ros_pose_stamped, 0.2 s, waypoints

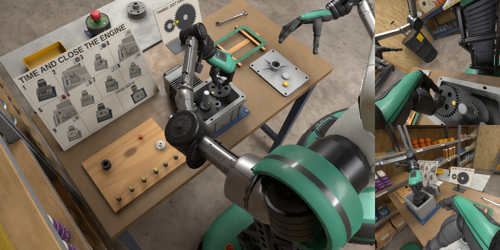R 370 -306 1128, -30 64 -71, 91 42 0, 96, tips 15 -12 123, 21 106 124, 4 106 125, -13 107 122, -28 104 102. L 453 -41 1053, 2 3 -100, 68 73 3, 2, tips 16 -35 124, 16 -58 126, 7 -45 63, -10 -43 56, -22 -42 51. Base. Camera 5 471 1926, 39 -32 -87, -63 -78 0
right_pose: {position: {x: 0.3701, y: -0.3058, z: 1.1279}, orientation: {x: -0.498, y: -0.778, z: -0.205, w: 0.324}}
right_gripper: {position: 0.0960}
right_thumb: {thumb_x: 0.0150, thumb_y: -0.0120, thumb_z: 0.1231}
right_index: {index_x: 0.0211, index_y: 0.1057, index_z: 0.1242}
right_middle: {middle_x: 0.0040, middle_y: 0.1062, middle_z: 0.1253}
right_ring: {ring_x: -0.0125, ring_y: 0.1067, ring_z: 0.1216}
right_little: {little_x: -0.0281, little_y: 0.1044, little_z: 0.1022}
left_pose: {position: {x: 0.4531, y: -0.0407, z: 1.0532}, orientation: {x: 0.365, y: 0.931, z: 0.015, w: 0.002}}
left_gripper: {position: 0.0016}
left_thumb: {thumb_x: 0.0159, thumb_y: -0.0351, thumb_z: 0.1242}
left_index: {index_x: 0.0161, index_y: -0.0581, index_z: 0.1258}
left_middle: {middle_x: 0.0067, middle_y: -0.0452, middle_z: 0.0631}
left_ring: {ring_x: -0.0099, ring_y: -0.0428, ring_z: 0.0556}
left_little: {little_x: -0.0218, little_y: -0.0416, little_z: 0.0510}
base: {forward: 0.0000, left: 0.0000, turn_left: 0.000}

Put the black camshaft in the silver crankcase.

right_pose: {position: {x: 0.3696, y: -0.3056, z: 1.1282}, orientation: {x: -0.498, y: -0.778, z: -0.205, w: 0.324}}
right_thumb: {thumb_x: 0.0149, thumb_y: -0.0119, thumb_z: 0.1231}
right_index: {index_x: 0.0211, index_y: 0.1056, index_z: 0.1243}
right_middle: {middle_x: 0.0039, middle_y: 0.1062, middle_z: 0.1253}
right_ring: {ring_x: -0.0126, ring_y: 0.1067, ring_z: 0.1216}
left_pose: {position: {x: 0.4530, y: -0.0395, z: 1.0398}, orientation: {x: 0.369, y: 0.930, z: 0.010, w: 0.001}}
left_gripper: {position: 0.0006}
left_thumb: {thumb_x: 0.0181, thumb_y: -0.0520, thumb_z: 0.1182}
left_index: {index_x: 0.0185, index_y: -0.0420, index_z: 0.1196}
left_middle: {middle_x: 0.0066, middle_y: -0.0449, middle_z: 0.0632}
left_ring: {ring_x: -0.0100, ring_y: -0.0430, ring_z: 0.0553}
left_little: {little_x: -0.0214, little_y: -0.0413, little_z: 0.0514}
